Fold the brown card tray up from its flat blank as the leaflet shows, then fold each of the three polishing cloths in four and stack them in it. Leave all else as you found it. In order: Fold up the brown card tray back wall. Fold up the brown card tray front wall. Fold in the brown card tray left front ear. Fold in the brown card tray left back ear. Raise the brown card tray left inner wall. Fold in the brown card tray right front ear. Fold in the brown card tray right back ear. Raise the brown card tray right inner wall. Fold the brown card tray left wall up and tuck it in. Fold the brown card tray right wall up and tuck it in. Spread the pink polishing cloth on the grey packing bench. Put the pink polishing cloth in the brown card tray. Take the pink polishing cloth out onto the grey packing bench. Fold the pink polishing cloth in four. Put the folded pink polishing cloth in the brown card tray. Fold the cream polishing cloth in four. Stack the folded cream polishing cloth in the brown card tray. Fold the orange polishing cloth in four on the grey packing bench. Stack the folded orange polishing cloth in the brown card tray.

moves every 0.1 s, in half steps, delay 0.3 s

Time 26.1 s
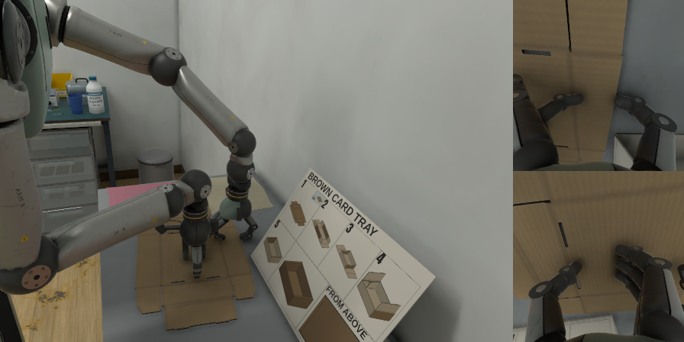C527 R472664430499600500477499597050t500465645i523533646m500533646r477533646e413608361 L495668463494600498597506524040t500530630i523397629m500472630r477397629e446550489

Ri500506502 L493496496
L493496496
L493496496
Rt500501501 L493494496
Ri500506501
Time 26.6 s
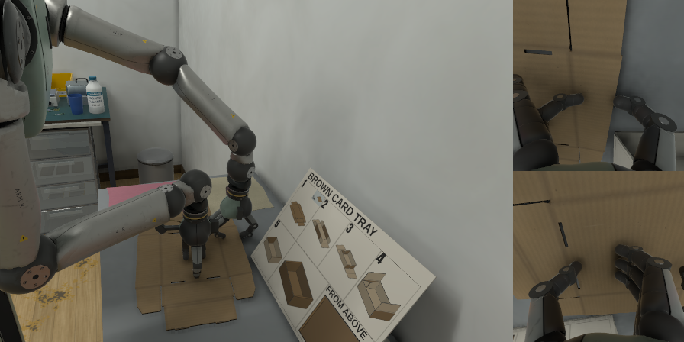C527 R472664430499600501477499597050t500465645i523533647m500533647r477533646e413608362 L495667463494600498597506524040t500530629i523397629m500472630r477397629e446550490

Lt500492496
hold
Rm500499500
hold
L491498495
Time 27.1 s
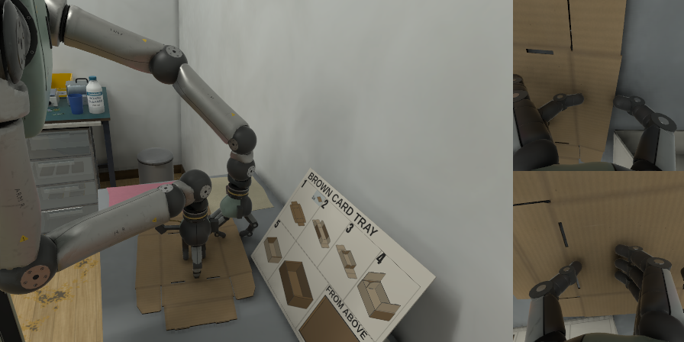C527 R472664430499600501477499597050t500465645i523533647m500533647r477533646e413608361 L495666463494600498597506524039t500529629i523397629m500472630r477397629e446549490

L491496495
Rm500499500 L491494495
L491492495
Rt500501500 L491492495t500493496
L491492495
L494490498t500499500
L496492499t500505502
